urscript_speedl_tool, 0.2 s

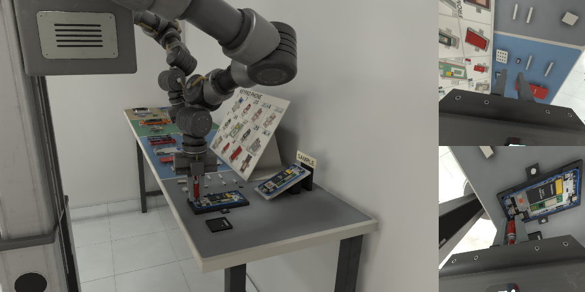R -65 388 815, 0 100 0, 98 0 22, 15. L -95 298 1141, 32 94 15, -90 35 -26, 22. Base. Camera 430, 0 29 96, 100 0 0

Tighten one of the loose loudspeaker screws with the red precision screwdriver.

speedl(in_tool([-0.001, 0.001, 0.012, 0.00, 0.00, 0.07]), a=5) # right
rq_move(254) # right
speedl(in_tool([0.000, 0.000, 0.000, 0.00, 0.00, 0.00]), a=5) # left
rq_move(204) # left
set_base([0.000, 0.000, 0.00])
